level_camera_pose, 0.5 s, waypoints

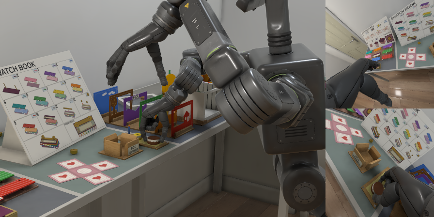R -16 562 1656, -1 100 0, -99 -1 15, 23, tips 15 20 125, 15 72 126, 6 44 74, -10 40 66, -21 39 59. L -49 273 1218, 0 100 0, 100 0 -7, 96, tips 15 12 123, 21 -106 124, 4 -106 125, -13 -107 122, -28 -104 102. Base. Camera 1384, 1 27 96, 100 -2 0
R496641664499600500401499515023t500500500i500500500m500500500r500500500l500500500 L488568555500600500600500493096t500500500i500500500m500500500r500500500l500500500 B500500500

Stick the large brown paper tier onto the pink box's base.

R492629659499600500401499515006t500512498i502486497m500500494r500500494l501501496
